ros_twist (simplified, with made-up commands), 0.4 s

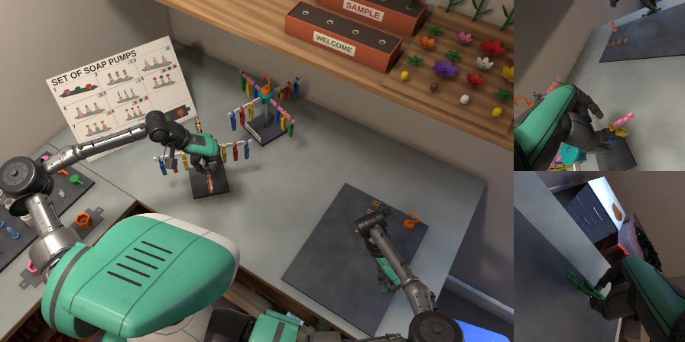R 413 -430 49, -26 4 -97, -18 -98 0, 2, tips 15 34 124, 16 58 125, 7 45 63, -10 43 56, -22 42 51. L 505 128 205, 1 -1 -100, -54 84 -1, 9, tips 15 -30 125, 15 -64 125, 7 -44 72, -10 -40 65, -22 -39 59. Base. Camera -103 -246 1181, 54 20 -82, 35 -94 0

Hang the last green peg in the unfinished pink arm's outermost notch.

right_twist: {linear: {x: 0.028, y: 0.133, z: 0.100}, angular: {x: 0.73, y: 0.04, z: 0.89}}
right_gripper: {position: 0.000}
right_thumb: {thumb_x: 0.000, thumb_y: 0.000, thumb_z: 0.000}
right_index: {index_x: 0.000, index_y: 0.000, index_z: 0.000}
right_middle: {middle_x: 0.000, middle_y: 0.000, middle_z: 0.000}
right_ring: {ring_x: 0.000, ring_y: 0.000, ring_z: 0.000}
right_little: {little_x: 0.000, little_y: 0.000, little_z: 0.000}
left_twist: {linear: {x: -0.020, y: -0.111, z: 0.051}, angular: {x: -0.38, y: -0.20, z: -0.59}}
left_gripper: {position: 0.009}
left_thumb: {thumb_x: 0.000, thumb_y: 0.000, thumb_z: 0.000}
left_index: {index_x: 0.000, index_y: 0.000, index_z: 0.000}
left_middle: {middle_x: 0.000, middle_y: 0.000, middle_z: 0.003}
left_ring: {ring_x: 0.000, ring_y: 0.000, ring_z: 0.002}
left_little: {little_x: 0.000, little_y: 0.000, little_z: 0.000}
cmd_vel: {linear: {x: 0.000, y: 0.000}, angular: {z: 0.000}}
